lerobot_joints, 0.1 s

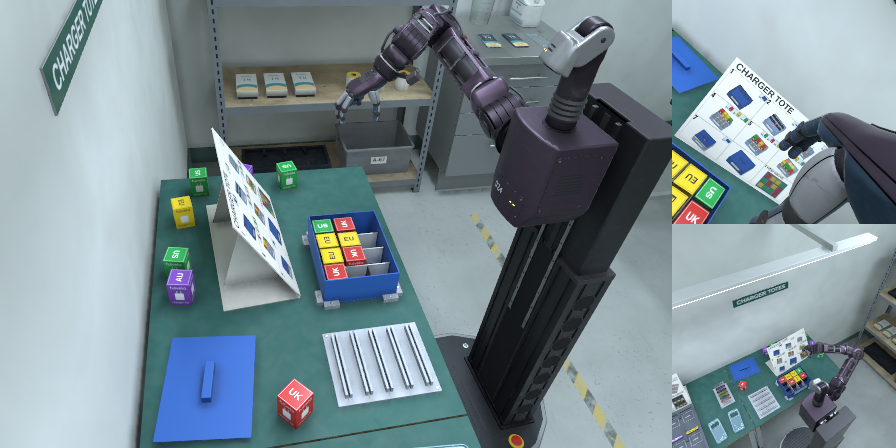R joints 150 67 -121 129 89 -78 62, 409 -223 402, 2 -1 -100, 100 -5 2, 65, tips 12 1 105, 20 78 105, 6 78 105, -8 34 55, -18 33 50. Torso joints 702. Base. Camera 761 802 998, -22 -73 -65, -97 25 6
{"j1.pos": 150.3, "j2.pos": 66.6, "j3.pos": -121.0, "j4.pos": 129.1, "j5.pos": 89.1, "j6.pos": -78.5, "j7.pos": 62.4, "grip.pos": 81, "thumb_x.pos": 12.4, "thumb_y.pos": 0.5, "thumb_z.pos": 104.7, "index_x.pos": 19.8, "index_y.pos": 78.3, "index_z.pos": 105.3, "middle_x.pos": 5.5, "middle_y.pos": 78.4, "middle_z.pos": 105.2, "ring_x.pos": -8.0, "ring_y.pos": 33.5, "ring_z.pos": 55.4, "little_x.pos": -17.5, "little_y.pos": 32.7, "little_z.pos": 49.9, "t1.pos": 701.8, "forward.pos": 0.0, "left.pos": 0.0, "turn_left.pos": 0.0}

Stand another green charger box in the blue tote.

{"j1.pos": 150.3, "j2.pos": 66.6, "j3.pos": -121.0, "j4.pos": 129.0, "j5.pos": 89.2, "j6.pos": -78.4, "j7.pos": 62.3, "grip.pos": 81, "thumb_x.pos": 12.4, "thumb_y.pos": 0.3, "thumb_z.pos": 104.7, "index_x.pos": 19.8, "index_y.pos": 78.2, "index_z.pos": 105.3, "middle_x.pos": 5.5, "middle_y.pos": 78.6, "middle_z.pos": 105.3, "ring_x.pos": -8.3, "ring_y.pos": 33.6, "ring_z.pos": 55.0, "little_x.pos": -17.3, "little_y.pos": 32.7, "little_z.pos": 49.9, "t1.pos": 701.8, "forward.pos": 24.3, "left.pos": -36.0, "turn_left.pos": 3.7}
